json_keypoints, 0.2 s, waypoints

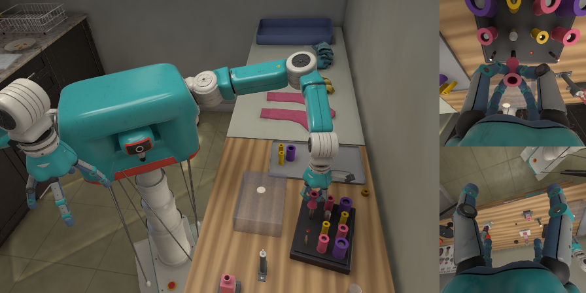R 468 -136 485, 0 0 -100, 0 100 0, 126, tips 0 -73 123, 72 0 123, 0 72 123, -72 0 123. L 432 483 158, -1 0 -100, 99 11 -1, 21, tips 0 17 121, 17 0 122, 0 -18 122, -17 0 121. Base. Camera 989 54 969, -73 19 -66, 31 95 -8
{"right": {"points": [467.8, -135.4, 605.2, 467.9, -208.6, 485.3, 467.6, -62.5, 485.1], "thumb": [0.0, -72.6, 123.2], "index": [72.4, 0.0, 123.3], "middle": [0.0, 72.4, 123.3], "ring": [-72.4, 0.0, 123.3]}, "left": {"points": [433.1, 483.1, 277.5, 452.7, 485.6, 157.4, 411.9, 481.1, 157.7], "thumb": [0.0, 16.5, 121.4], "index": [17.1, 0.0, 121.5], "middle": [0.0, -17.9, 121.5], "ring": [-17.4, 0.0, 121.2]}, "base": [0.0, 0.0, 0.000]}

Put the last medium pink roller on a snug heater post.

{"right": {"points": [468.0, -135.5, 605.2, 468.0, -208.5, 485.1, 467.9, -62.4, 485.2]}, "left": {"points": [434.4, 484.1, 264.1, 446.4, 485.8, 144.0, 420.5, 482.9, 144.2], "thumb": [0.0, -12.3, 100.1], "index": [-22.0, 0.0, 87.1], "middle": [0.0, 21.4, 87.1], "ring": [20.7, 0.0, 87.8]}, "base": [-0.1, 0.0, 0.000]}
